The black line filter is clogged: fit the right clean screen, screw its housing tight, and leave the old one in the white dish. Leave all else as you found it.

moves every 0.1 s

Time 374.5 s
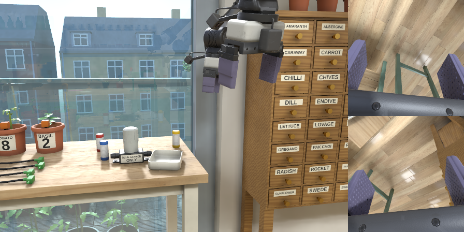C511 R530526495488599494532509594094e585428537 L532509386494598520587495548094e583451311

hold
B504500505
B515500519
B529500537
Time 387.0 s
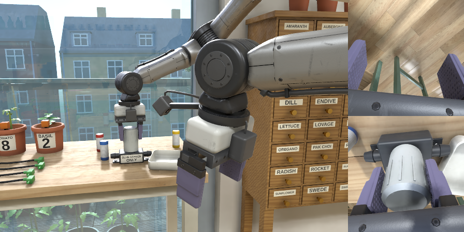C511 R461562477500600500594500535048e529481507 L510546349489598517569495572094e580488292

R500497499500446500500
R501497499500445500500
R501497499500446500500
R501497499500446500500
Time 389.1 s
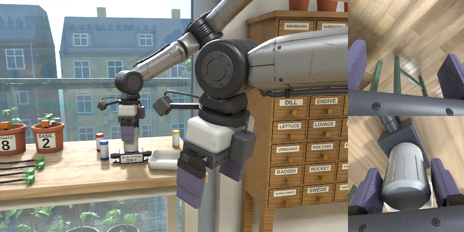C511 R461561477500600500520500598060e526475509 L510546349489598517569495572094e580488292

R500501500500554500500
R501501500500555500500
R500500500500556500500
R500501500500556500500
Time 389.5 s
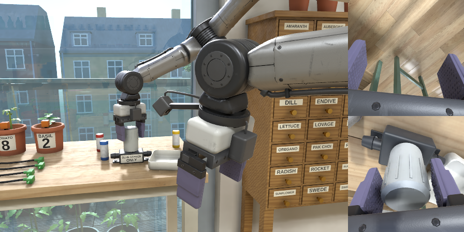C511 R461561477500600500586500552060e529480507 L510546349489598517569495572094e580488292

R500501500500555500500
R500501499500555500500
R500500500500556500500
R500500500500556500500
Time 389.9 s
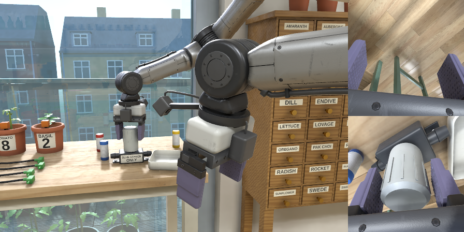C511 R461561476500600500596500472060e532485505 L510546349489598517569495572094e580488292

R500500500500555500500e510516489
R500500500500555500500
R500500499500556500500
R500500500500555500500
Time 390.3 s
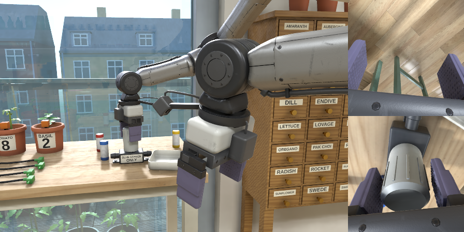C511 R461561476500600500553500415060e536492500 L510546349489598517569495572094e580488292

R500500500500555500500
R500501500500556500500
R500500500500555501500
R500500500500555500500
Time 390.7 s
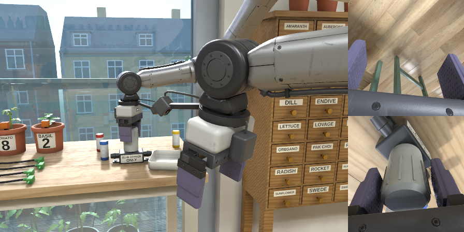C511 R461561477500600500463500407060e540498493 L510546349489598517569495572094e580488292

R500500500500556500500
R499500499500556500500
R500500499500555500500
R500500500500555500500
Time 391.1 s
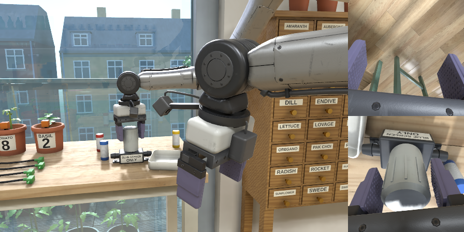C511 R461561477500600500410500456060e542505483 L510546349489598517569495572094e580488292

R500500500500555500500
R500500500500556500500
R500500499500555500500
R500500500501555500500
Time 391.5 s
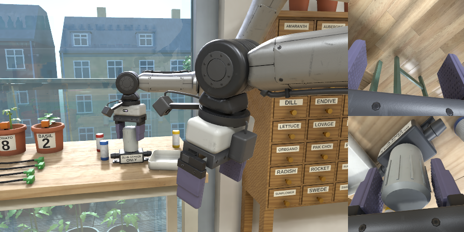C511 R461561477500600499411500546060e543509471 L510546349489598517569495572094e580488292

R500500500501555500500
R500500500500554500500e496504473
R500500499500546500500
R500500500500534500500
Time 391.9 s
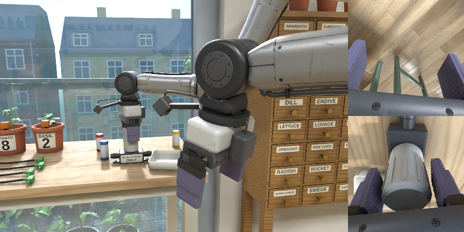C511 R461561476500600500469500595060e541511459 L510546349489598517569495572094e580488292

R500500500500519500500
hold
R500500501501501500500
R500500500
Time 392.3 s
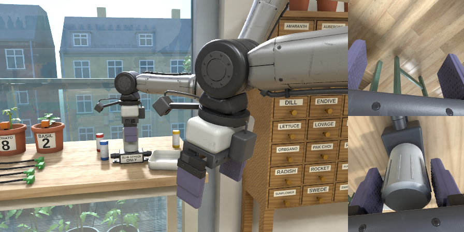C511 R461561477500600500486500599060e541511456 L510546349489598517569495572094e580488292

hold
R500500500500500500460
R500500500500500500460
R500500500500500500460
hold
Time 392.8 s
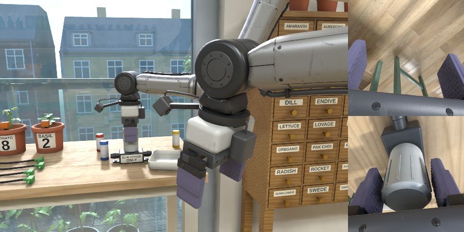C511 R461561476500600500486500599060e541511456 L510546349489598517569495572094e580488292

hold
R500500500500499500460
R500500499500499500490
R500500499500500500490
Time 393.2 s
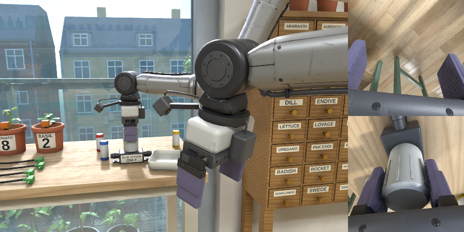C511 R461561477500600500485500599048e541511456 L510546349489598517569495572094e580488292

R500500499500498500490
R500500499500484500500
R500499499500467500500
R500499499500455500500e505497527
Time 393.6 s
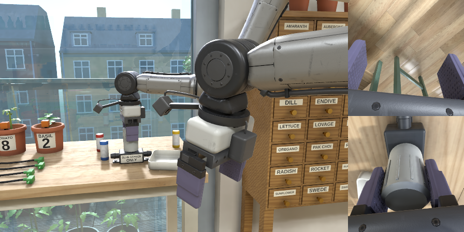C511 R461561477499600500462500592048e542511460 L510546349489598517569495572094e580488292

R500499499500448500500
R500498499500445500500
R500498499500445500500
R500498499500444500500
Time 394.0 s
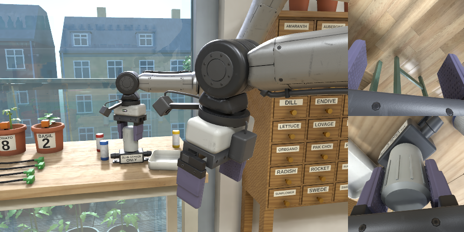C511 R461561477499600500407500537048e543509472 L510546349489598517569495572094e580488292

R500497499500444500500e499489531
R500497499501444500500
R500497499501445500500
R500497499501445500500
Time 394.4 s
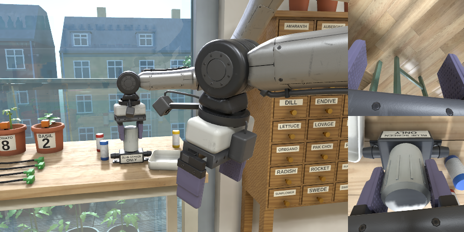C511 R461561477500600500410500456048e542504485 L510546349489598517569495572094e580488292

R500497499501444500500
R500497499500444500500
R500497499500445500500
R500497499501445500500
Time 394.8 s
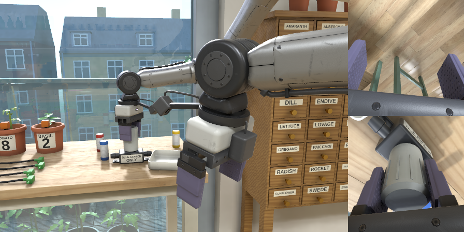C511 R461561477500600500472500404048e539498494 L510546349489598517569495572094e580488292

R500497499500444501500
R500497499500444501500
R500497500501444501500
R500497500500445501500
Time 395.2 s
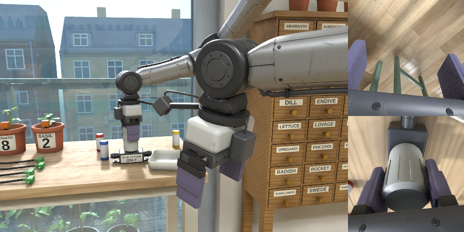C511 R461561477500600500552500415048e536491501 L510546349489598517569495572094e580488292

R500497500500445501500
R500497500500445501500
R500497500500444501500
R500497500500444501500
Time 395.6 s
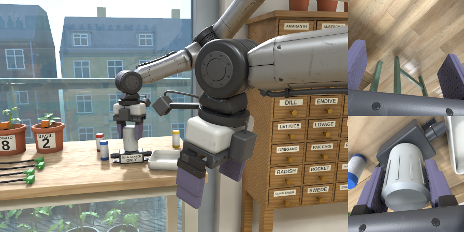C511 R461561476500600500598500481048e532484505 L510546349489598517569495572094e580488292

R500497500500444501500
R500497500500444501500
R500497500500445501500
R500497500500445501500
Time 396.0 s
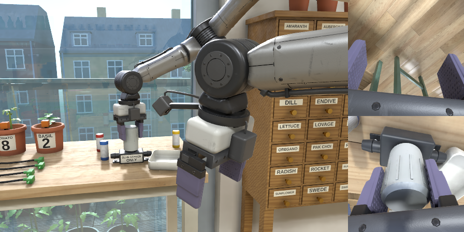C511 R461561477500600500580500560048e528479508 L510546349489598517569495572094e580488292

R500497500500444501500
R500497500500444501500
R500497500500446501500
R500497500500454501500
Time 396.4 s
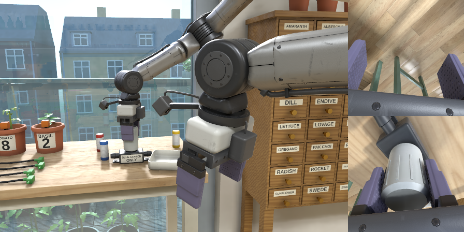C511 R461561477500600500511500599048e525475509 L510546349489598517569495572094e580488292

R500497500500465500500
R500497499500480500500
hold
hold
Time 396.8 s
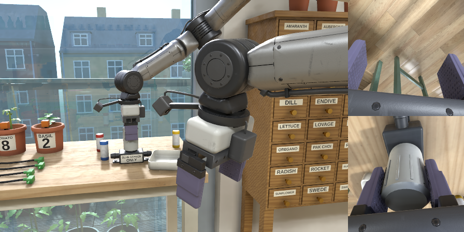C511 R461561477500600500477500597048e524474509 L510546349489598517569495572094e580488292

R500497499500500500512
hold
hold
hold
hold
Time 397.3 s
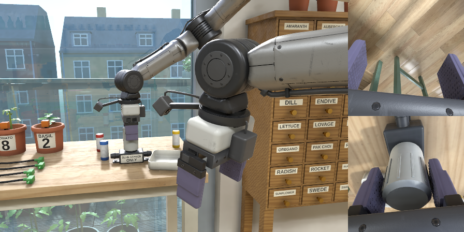C511 R462560476500600500477500597056e524473510 L510546349489598517569495572094e580488292

hold
R499500500500503500500
R499500500500517500500
R499500500500533501500
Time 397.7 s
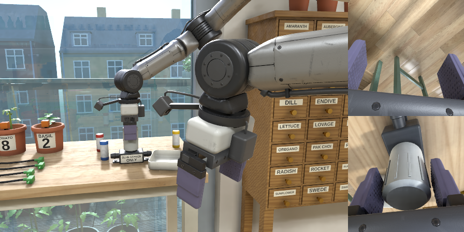C511 R461560476500600500494500600060e524474510 L510546349489598517569495572094e580488292

R500501500500545501500
R500501500499551500500e508511498
R500500500499555500500
R500501500500555500500
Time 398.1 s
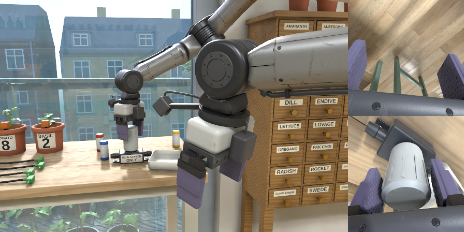C511 R461560476500600500557501582060e527478509 L510546349489598517569495572094e580488292

R500501500500556500500
R500501500500556500500
R500500500500555500500
R500501500500555500500
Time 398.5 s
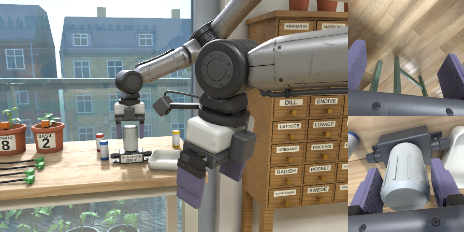C511 R461561476499600500600501503060e530482507 L510546349489598517569495572094e580488292

R500501500500556500500
R500500500500556500500
R500500500500555500500
R500500500500555500500e510516488
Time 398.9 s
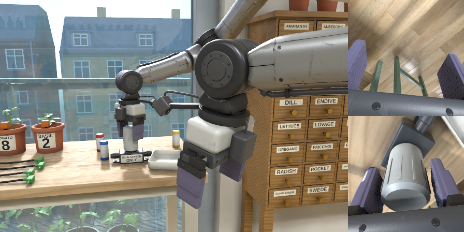C511 R461561477499600500576501436060e534487504 L510546349489598517569495572094e580488292

R500500500499556500500
R500500500500556500500
R500500500500555500500
R500500499500555500500
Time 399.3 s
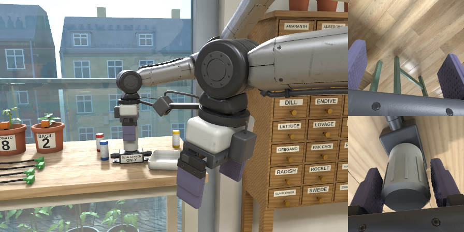C511 R461561477500600500494500400060e538494498 L510546349489598517569495572094e580488292

R500500500500556500500
R500500500500556500500
R500500500500555500500
R500500499500555500500
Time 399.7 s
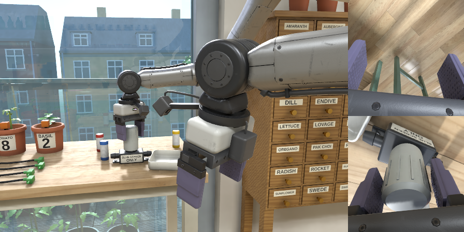C511 R461561477500600500422500438060e541501490 L510546349489598517569495572094e580488292

R500500499500555500500
R500500500500555500500
R500500500500555500500
R500500500500555500500
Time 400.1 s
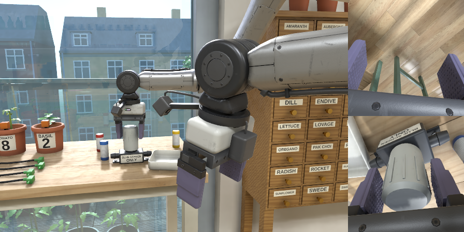C511 R461561477500600499401500516060e543507479 L510546349489598517569495572094e580488292

R500501500500555500500
R499500500500555500500
R500500499500556500500
R500500499501554500500e497504473
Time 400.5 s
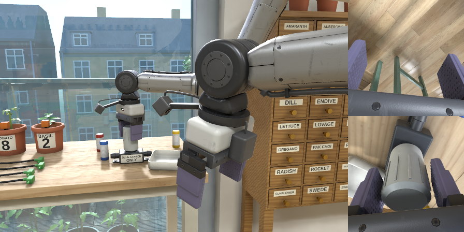C511 R461561476499600499446500584060e542511465 L510546349489598517569495572094e580488292

R500500500501545500500
R499500501500534500500
R500500500500519500500
hold
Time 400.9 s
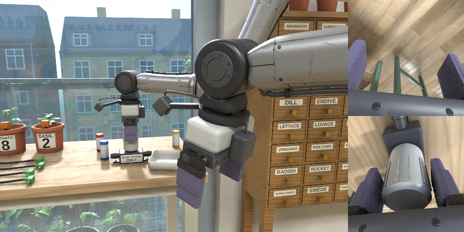C511 R461561476499600500485500599060e541511457 L510546349489598517569495572094e580488292

hold
R499500500500500500500
R499500500
R500499500500500500460
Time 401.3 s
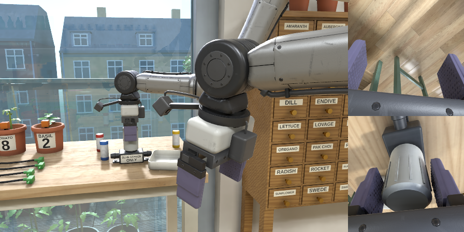C511 R461561476499600500485500599060e541511457 L510546349489598517569495572094e580488292

R500499500500500500460
R500500500500500500460
hold
R500500500500500500460
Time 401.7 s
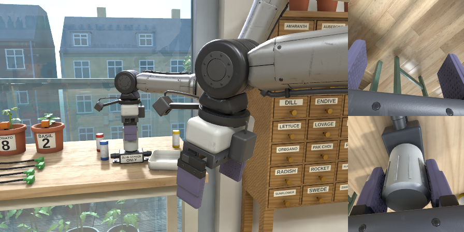C511 R461561477499600500486500599048e541511457 L510546349489598517569495572094e580488292

R500500500500500500460
R500500499500497500490
R500500499500483500490
R500499499500467500490
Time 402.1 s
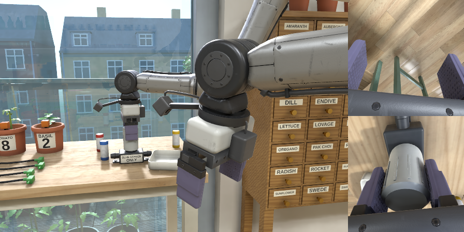C511 R461561477499600500469500595048e541511459 L510546349489598517569495572094e580488292

R500499500500455500500
R500499500501448500500e504496531
R500498500501445500500
R500498500501445500500
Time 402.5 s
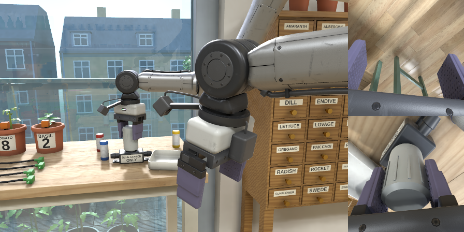C511 R461561477500600500416500555048e543509471 L510546349489598517569495572094e580488292

R500498500501445500500
R500498500501445500500
R500497500501445501500e498487530
R500497499500445501500
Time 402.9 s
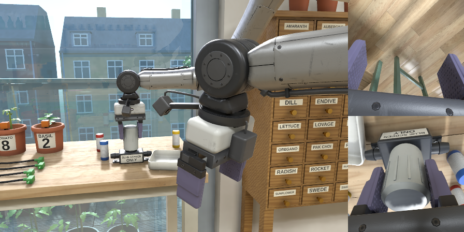C511 R461560477500600500406500466048e542505483 L510546349489598517569495572094e580488292

R500497499500444501500
R500497499500444501500
R500497499500445501500
R500497499500445501500
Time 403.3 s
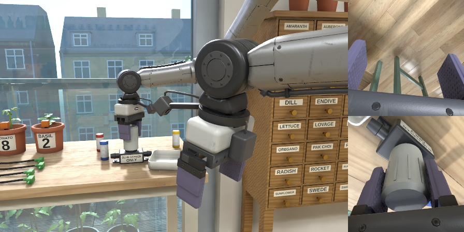C511 R461560477500600500462500407048e540498493 L510546349489598517569495572094e580488292

R500497499500444501500
R500497499500445501500
R500497499500444501500
R500497499500444501500
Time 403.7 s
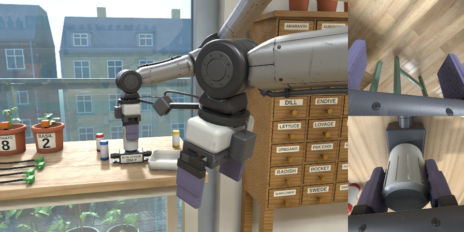C511 R461560477500600500543500410048e536492500 L510546349489598517569495572094e580488292

R500497499500445501500
R500497499500445500500
R500497499500445500500
R500497499500445500500
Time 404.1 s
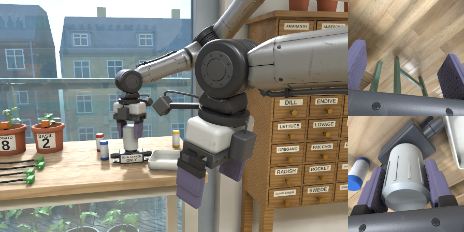C511 R461560477500600500596500471048e532485505 L510546349489598517569495572094e580488292

R500497500500444500500
R500497500500444500500
R500497499500445500500
R500497499500445500500
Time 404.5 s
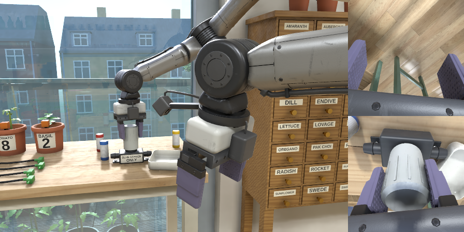C511 R461560477500600500591500542048e529479508 L510546349489598517569495572094e580488292

R500497499500444500500
R500497500500444500500
R500497500500444500500
R500497500500446500500
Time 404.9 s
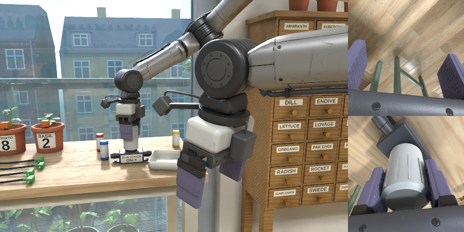C511 R461560477500600500520500598048e526475509 L510546349489598517569495572094e580488292

R500497499500454500500
R500497499500465500500
R500498500500480500500
hold
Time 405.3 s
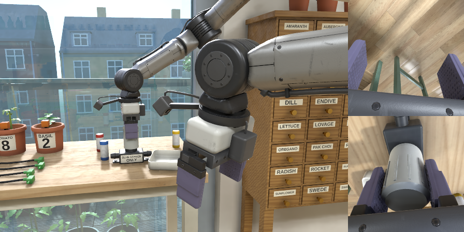C511 R462559477500600500477500597048e524473510 L510546349489598517569495572094e580488292

hold
hold
R499486500500512500500
R499472500500524500500
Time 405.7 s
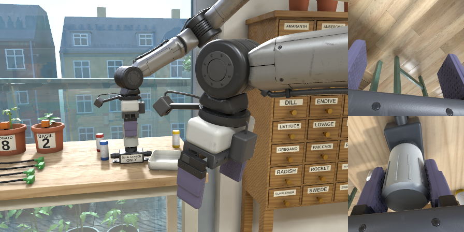C511 R461555476500600500489500599048e524472511 L510546349489598517569495572094e580488292

R499462501500533500500
R499462504500538500500
R494475518500542500500e505488511
R489491534500546500500
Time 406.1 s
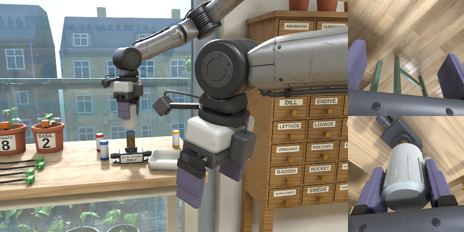C511 R460543482500600500546500589048e526464517 L510546349489598517569495572094e580488292

R487503544500547499500
R486509545500547500500
R489521538500548500500
R492531527501548500500
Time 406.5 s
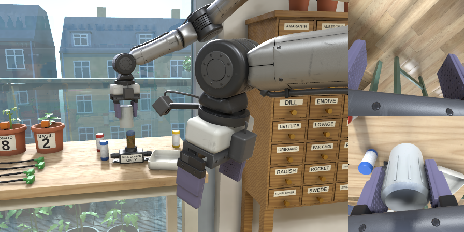C511 R455547498501600500590500545048e527467516 L510546349489598517569495572094e580488292

R496539514501544500500
R498541504501539501500
R500540500501535501500
R500535499501529500500
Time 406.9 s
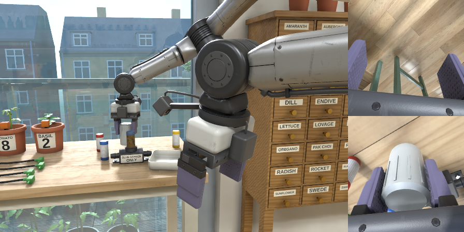C511 R454564502500600500599500485048e525479506 L510546349489598517569495572094e580488292

R500525499501518500500
R500515499
R500506500500501500500
hold
